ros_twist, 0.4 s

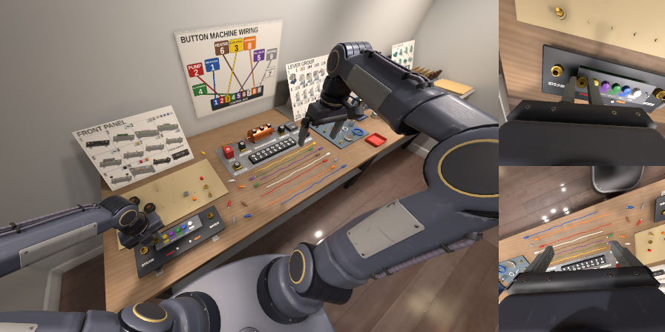R 381 -366 355, 0 0 -100, 0 100 0, 110. L 334 237 83, 0 0 -100, 39 -92 0, 21. Base. Camera 47 -24 705, 62 -20 -75, -31 -95 0

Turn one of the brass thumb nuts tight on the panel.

right_twist: {linear: {x: 0.000, y: 0.001, z: 0.000}, angular: {x: 0.00, y: 0.00, z: 0.00}}
right_gripper: {position: 0.110}
left_twist: {linear: {x: 0.000, y: 0.000, z: 0.000}, angular: {x: 0.00, y: 0.00, z: -1.06}}
left_gripper: {position: 0.000}
cmd_vel: {linear: {x: 0.000, y: 0.000}, angular: {z: 0.000}}
